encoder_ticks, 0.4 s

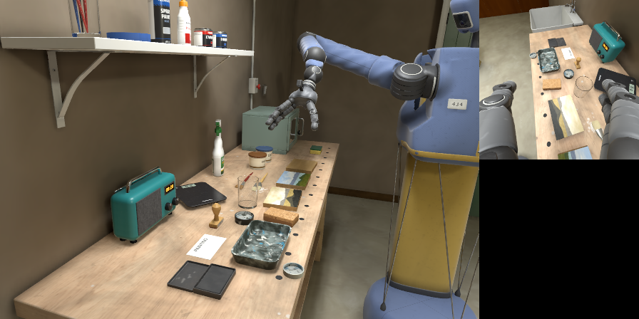R joints 58 124 -60 139 -37 -14 -142, 506 -664 313, 74 -15 -66, -26 -96 -8, 152, tips 0 -92 177, 15 90 178, -15 90 178. Torso joints 739. Camera 1749 -440 547, -91 -31 -29, -33 94 2
2703,3458,1371,3624,1622,1890,428,152,0,-92,177,15,90,178,-15,90,178,739

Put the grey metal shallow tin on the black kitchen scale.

2662,3465,1384,3612,1655,1895,424,152,0,-92,177,15,90,178,-15,90,178,739
